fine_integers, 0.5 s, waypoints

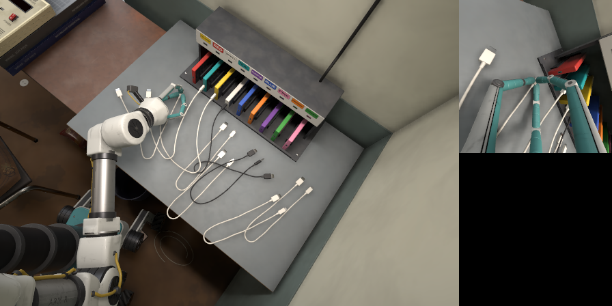R 587 -220 13, 79 -11 -61, 18 -90 40, 4, tips 0 -8 199, 7 3 199, -7 6 199. Base. Camera 180 -464 841, 32 3 -95, 33 -94 8
58738,-21958,1326,25356,4962,12117,388,0,-797,19932,694,342,19877,-703,611,19927,0,0,0

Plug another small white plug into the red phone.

58758,-22058,1286,25365,4942,12121,0,0,-181,19726,84,120,19661,-149,-83,19621,-1,3,0
